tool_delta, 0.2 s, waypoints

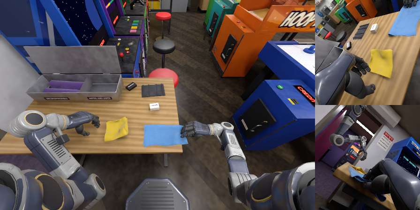R 145 635 280, -83 56 -3, -56 -83 -2, 0, tips 16 41 125, 24 53 127, 3 50 126, -13 47 122, -27 48 109. L -316 532 264, 0 100 0, -57 0 -82, 35, tips 15 -22 124, 21 -72 125, 4 -72 125, -13 -72 121, -27 -74 109. Base. Head 0 52. Camera 644, 0 79 61, 100 0 0

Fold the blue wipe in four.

R500499501500500500500t502526489i496483493m501493496r500500500l500500500 L500500500500500500501t500500500i500500500m500500500r500500500l500500500 B500500500
